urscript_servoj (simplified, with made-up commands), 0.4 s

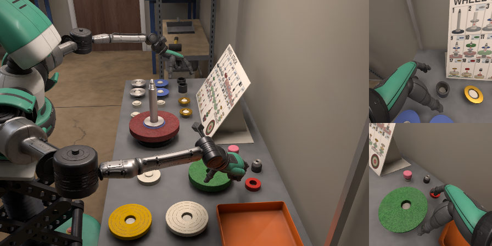R joints 106 56 -101 72 114 -45 2, 671 -286 862, -7 34 -94, 98 20 0, 96, tips 15 -12 123, 24 105 124, 6 106 125, -10 40 66, -21 39 60. L joints 106 61 -103 54 123 -43 5, 689 465 876, 14 -46 -88, -96 -28 0, 96, tips 15 12 123, 24 -105 124, 6 -106 125, -10 -40 66, -22 -39 59. Torso joints 166. Base. Camera 371 -1066 1574, 18 83 -53, 98 -21 0
right: servoj([1.8546, 0.9710, -1.7650, 1.2529, 1.9844, -0.7796, 0.0288])
right: rq_move(0)
right: set_thumb([0.015, -0.012, 0.123])
right: set_index([0.024, 0.105, 0.124])
right: set_middle([0.006, 0.106, 0.125])
right: set_ring([-0.010, 0.040, 0.066])
right: set_little([-0.021, 0.039, 0.060])
left: servoj([1.8486, 1.0685, -1.7916, 0.9367, 2.1461, -0.7459, 0.0919])
left: rq_move(0)
left: set_thumb([0.015, 0.012, 0.123])
left: set_index([0.024, -0.105, 0.124])
left: set_middle([0.006, -0.106, 0.125])
left: set_ring([-0.010, -0.040, 0.066])
left: set_little([-0.022, -0.039, 0.059])
set_torso([0.166])
set_base([0.000, 0.000, 0.0000])

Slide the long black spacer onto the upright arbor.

right: set_thumb([0.016, -0.013, 0.123])
right: set_index([0.024, 0.106, 0.125])
right: set_middle([0.005, 0.106, 0.125])
right: set_ring([-0.010, 0.041, 0.066])
left: servoj([1.8073, 1.0771, -1.7995, 1.0035, 2.1218, -0.6715, 0.1339])
left: rq_move(42)
left: set_thumb([0.015, 0.003, 0.125])
left: set_index([0.023, -0.097, 0.126])
left: set_middle([0.006, -0.098, 0.125])
left: set_little([-0.021, -0.038, 0.059])
set_base([0.000, 0.000, -0.0002])
